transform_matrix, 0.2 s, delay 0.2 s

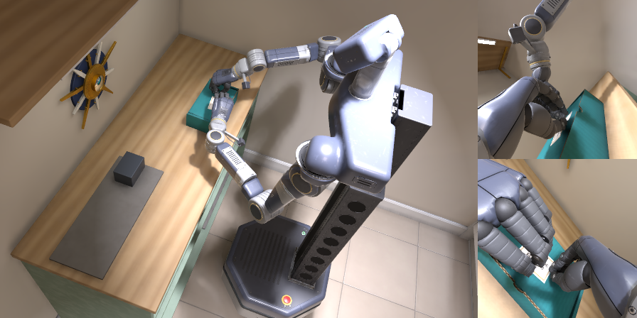R 499 -285 84, 7 -5 -100, 96 27 6, 0, tips 13 42 123, 21 50 125, 4 53 124, -12 50 122, -28 52 110. L 456 -225 98, 33 -74 -59, 10 65 -75, 19, tips 14 -30 124, 20 -64 125, 4 -64 125, -12 -65 122, -28 -67 109. Base. Camera 192 903 1234, 8 -62 -78, -94 -31 14
right matrix: -0.266 0.961 0.074 0.499 0.961 0.270 -0.054 -0.285 -0.072 0.057 -0.996 0.084; gripper: 0.000; thumb: 0.013 0.042 0.123; index: 0.021 0.050 0.125; middle: 0.004 0.053 0.124; ring: -0.012 0.050 0.122; little: -0.028 0.052 0.110
left matrix: -0.939 0.099 0.329 0.456 -0.190 0.649 -0.737 -0.225 -0.287 -0.755 -0.590 0.098; gripper: 0.019; thumb: 0.014 -0.030 0.124; index: 0.020 -0.064 0.125; middle: 0.004 -0.064 0.125; ring: -0.012 -0.065 0.122; little: -0.028 -0.067 0.109
base: 0.000 0.000 0.000

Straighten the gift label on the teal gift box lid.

right matrix: -0.266 0.961 0.069 0.498 0.961 0.270 -0.056 -0.286 -0.072 0.052 -0.996 0.082; thumb: 0.015 0.045 0.122; index: 0.021 0.049 0.125; ring: -0.012 0.051 0.122; little: -0.028 0.053 0.110
left matrix: -0.938 0.101 0.331 0.458 -0.190 0.648 -0.737 -0.226 -0.289 -0.755 -0.589 0.102; gripper: 0.020; thumb: 0.012 -0.029 0.124
